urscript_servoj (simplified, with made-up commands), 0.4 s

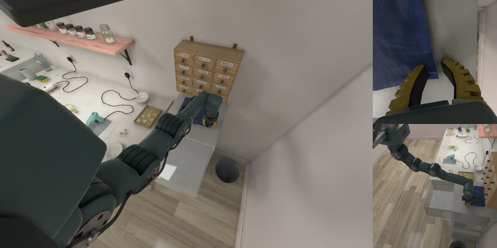R joints -84 46 23 12 2 -74 -13, 117 566 888, -2 11 -99, 99 10 -1, 30. Torso joints 380. Base. Head 113 54. Camera 171 67 1567, -23 53 -81, 92 40 0
servoj([-1.4598, 0.7993, 0.4031, 0.2007, 0.0311, -1.2999, -0.2213])
rq_move(172)
set_torso([0.380])
set_base([0.000, 0.000, 0.0000])
set_head([1.9775, 0.9505])

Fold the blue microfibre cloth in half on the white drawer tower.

servoj([-1.4613, 0.7566, 0.4300, 0.2211, 0.0175, -1.3080, -0.2087])
rq_move(242)
set_torso([0.377])
set_head([1.9761, 0.9502])
